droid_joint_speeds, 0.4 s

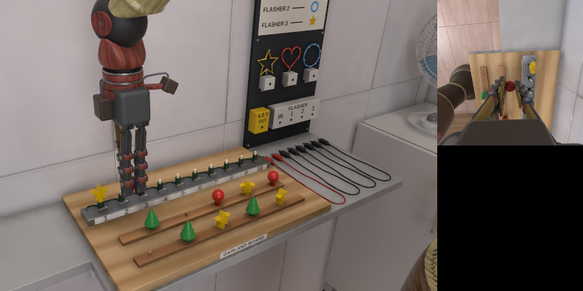R joints -40 31 19 85 0 46 -63, 520 414 125, -1 0 -100, 98 22 -1, 22. Torso joints 251. Camera -124 525 518, 82 -36 -45, -38 -92 5

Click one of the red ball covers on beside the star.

[0.11, 0.27, -0.11, -0.35, 0.00, 0.20, -0.11, 0.91, 0.000]
